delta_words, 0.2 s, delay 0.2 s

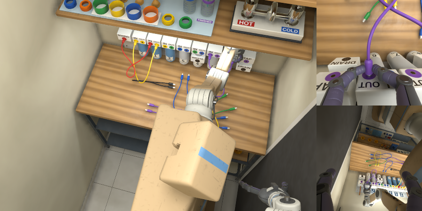R 312 1086 198, 2 87 49, -100 0 3, 126, tips 0 -74 146, 0 74 147. L 339 1414 947, 1 100 5, -96 0 26, 8, tips 0 12 145, 0 -13 146. Base. Camera 1622, -5 90 43, 100 6 0

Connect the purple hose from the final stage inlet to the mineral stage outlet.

R near 1t500500500 L right 4 up 2 away 13 tipaway 1 close 8t500464475i500550457 B500500500
